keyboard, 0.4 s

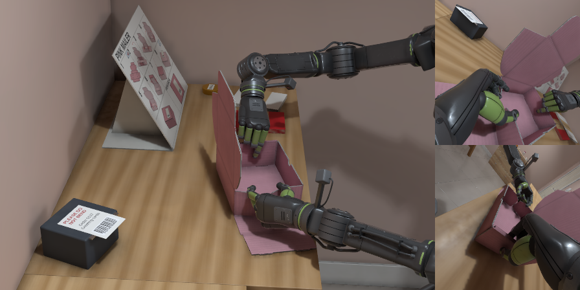R 115 828 1480, -12 97 -19, 15 -17 -97, 1, tips 15 31 123, 17 50 125, 7 45 62, -10 43 56, -22 41 51. L 128 800 1270, -11 17 98, 99 -6 13, 30, tips 15 -15 124, 15 -75 125, 6 -43 74, -10 -41 66, -22 -39 59. Base. Camera 872, 1 48 88, 100 -3 0

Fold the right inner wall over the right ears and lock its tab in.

R> d6 r1 s21 e3 x1 L> a5 r1 s21 e3 z5 thumb 0 -2 0 index 0 -1 0
